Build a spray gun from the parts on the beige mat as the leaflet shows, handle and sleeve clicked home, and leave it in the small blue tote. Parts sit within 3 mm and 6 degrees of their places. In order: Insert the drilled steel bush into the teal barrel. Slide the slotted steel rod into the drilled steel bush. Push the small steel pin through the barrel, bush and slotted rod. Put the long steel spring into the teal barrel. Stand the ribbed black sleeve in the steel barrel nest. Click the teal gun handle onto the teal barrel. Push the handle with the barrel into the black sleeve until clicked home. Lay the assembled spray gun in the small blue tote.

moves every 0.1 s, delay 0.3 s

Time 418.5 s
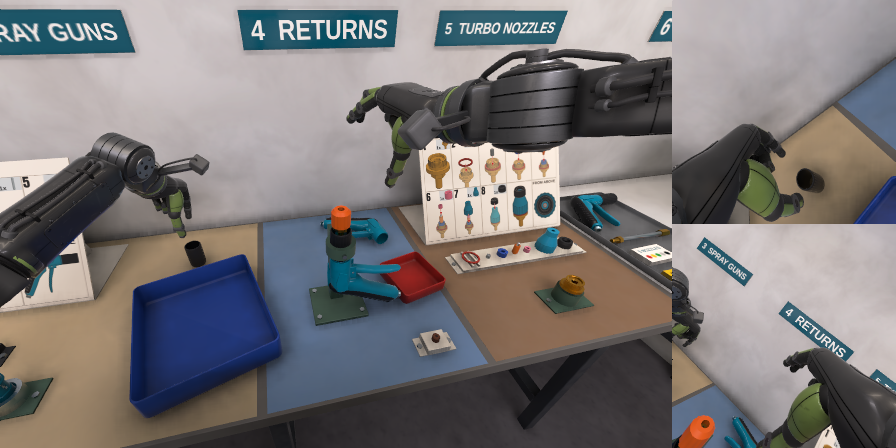C536 R515543358470582549458443570096t515488623i523606624m506606626r490540566l479540559e602503275 L416597384500600500522500402035t515488625i515419625m506456574r490460566l478461559e402562288 E489535

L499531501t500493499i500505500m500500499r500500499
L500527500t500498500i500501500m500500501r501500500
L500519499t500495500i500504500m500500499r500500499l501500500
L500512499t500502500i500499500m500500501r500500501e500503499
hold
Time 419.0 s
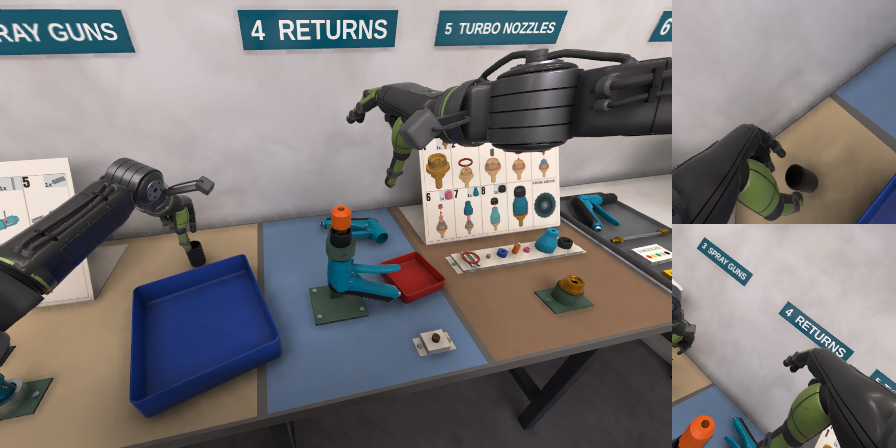C536 R514543358470582549458443570096t515488623i523606624m506606626r490540566l479540559e602503275 L415611385500600500522500402029t515484624i515422625m506456574r490460566l478461559e403569288 E489535

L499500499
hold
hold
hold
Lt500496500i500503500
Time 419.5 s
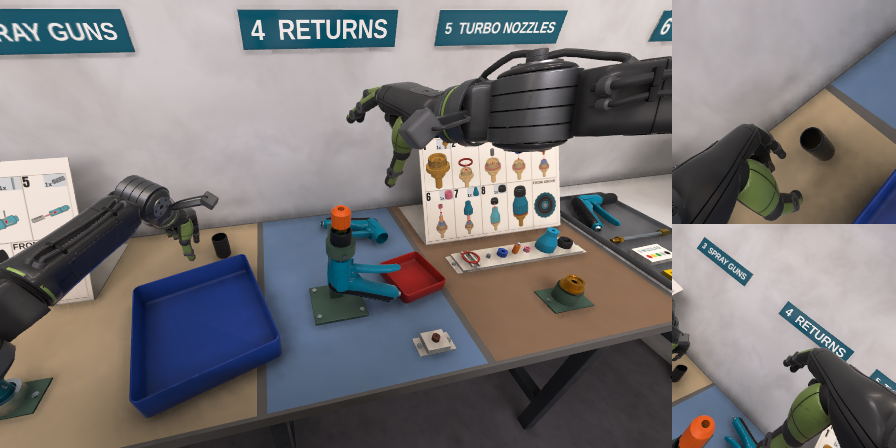C536 R515543358470582549458443570096t515488623i523606624m506606626r490540566l479540559e602503275 L415615385500600500522500402031t515485624i515421625m506456574r490460566l479461559e403570288 E489535

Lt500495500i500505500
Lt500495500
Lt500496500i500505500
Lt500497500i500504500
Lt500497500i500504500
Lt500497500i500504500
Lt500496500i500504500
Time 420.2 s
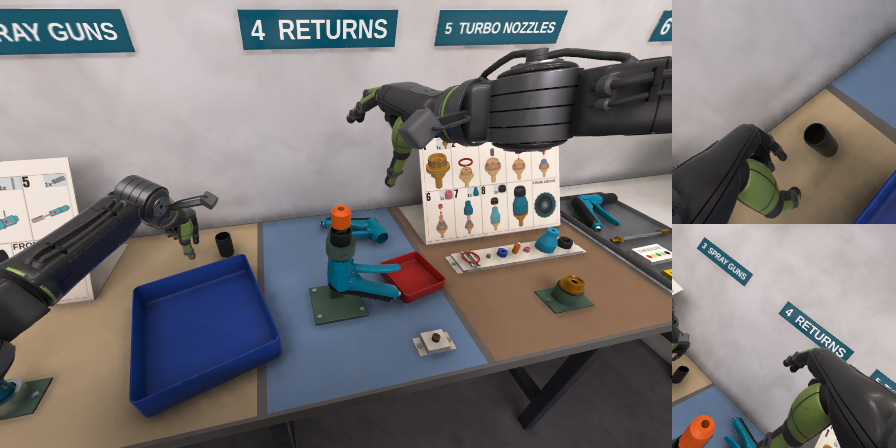C536 R514543358470582549458443570096t515488623i523606624m506606626r490540566l479540559e602503275 L415615385500600500522500402023t515480624i515427625m506456575r490460566l479461559e403570288 E489535

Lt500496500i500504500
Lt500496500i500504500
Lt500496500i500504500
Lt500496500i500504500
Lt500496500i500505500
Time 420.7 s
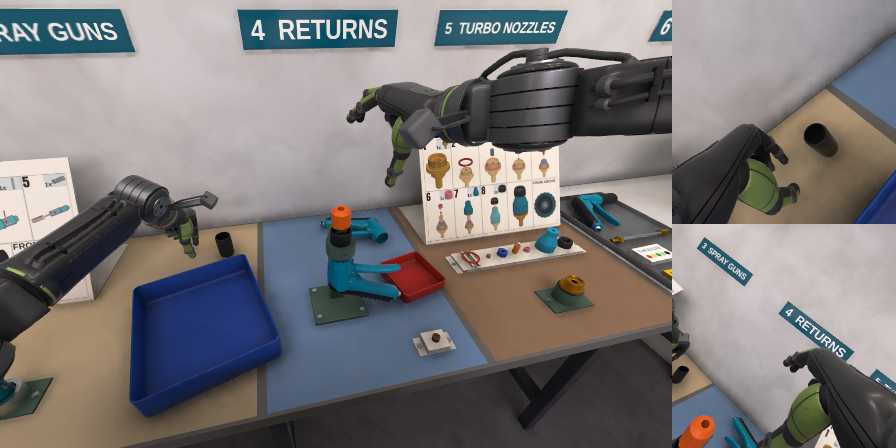C536 R514543358470582549458443570096t515488623i523606624m506606626r490540566l479540559e602503275 L415615385500600500522500402015t515475624i515433625m506456575r490460566l479461559e403570288 E489535

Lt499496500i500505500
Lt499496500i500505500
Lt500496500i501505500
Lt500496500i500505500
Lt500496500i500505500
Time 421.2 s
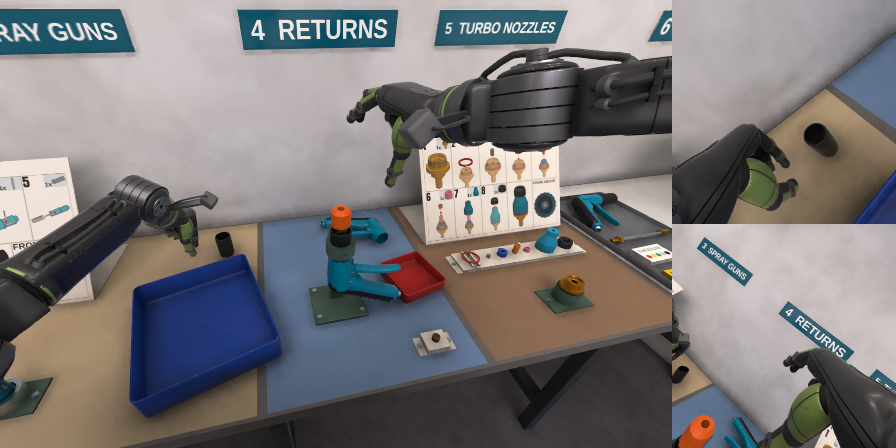C536 R514543358470582549458443570096t515488623i523606624m506606626r490540566l479540559e602503275 L415615385500600500522500402006t515469624i516440625m506456575r490460566l479461559e403570287 E489535

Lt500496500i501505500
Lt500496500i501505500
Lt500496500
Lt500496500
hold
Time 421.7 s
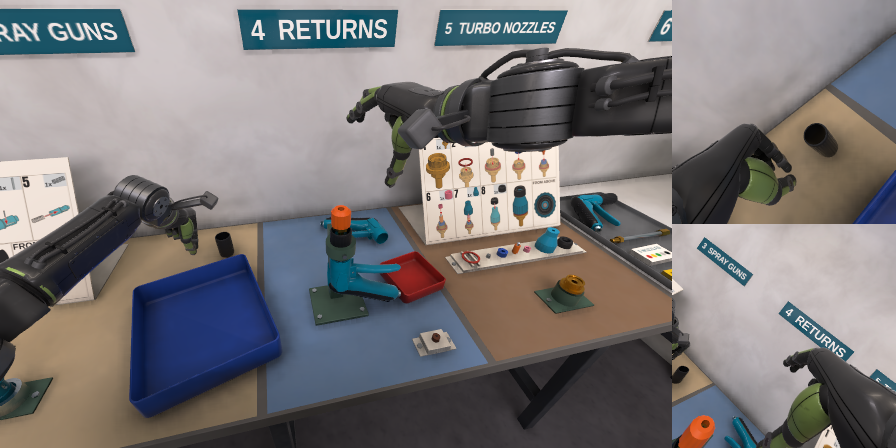C536 R515543358470582549458443570096t515488623i523606624m506606626r490540566l479540559e602503275 L415615385500600500522500402000t515463624i516447626m506456575r490460566l479461559e403570287 E489535

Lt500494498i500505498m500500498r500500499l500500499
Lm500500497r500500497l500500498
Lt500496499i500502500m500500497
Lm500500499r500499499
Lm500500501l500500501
